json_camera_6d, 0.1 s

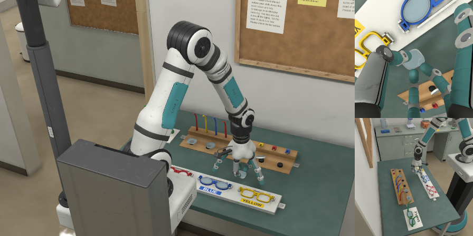R 234 195 1660, 7 81 58, 44 -55 71, 23, tips 0 -20 146, 91 -30 145, 11 16 146, -12 16 146, -90 -29 145. Base. Camera 1146, -5 -83 -55
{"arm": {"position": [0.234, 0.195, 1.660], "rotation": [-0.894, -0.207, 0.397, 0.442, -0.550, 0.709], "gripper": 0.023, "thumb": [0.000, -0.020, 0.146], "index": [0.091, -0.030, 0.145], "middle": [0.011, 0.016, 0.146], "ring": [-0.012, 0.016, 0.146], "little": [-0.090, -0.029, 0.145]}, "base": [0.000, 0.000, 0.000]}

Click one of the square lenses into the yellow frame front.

{"arm": {"position": [0.248, 0.226, 1.616], "rotation": [-0.894, -0.203, 0.399, 0.444, -0.524, 0.727], "gripper": 0.008, "thumb": [0.000, -0.012, 0.142], "index": [0.089, -0.029, 0.145], "middle": [0.006, 0.009, 0.142], "ring": [-0.007, 0.010, 0.142], "little": [-0.090, -0.030, 0.144]}, "base": [0.000, 0.000, 0.000]}
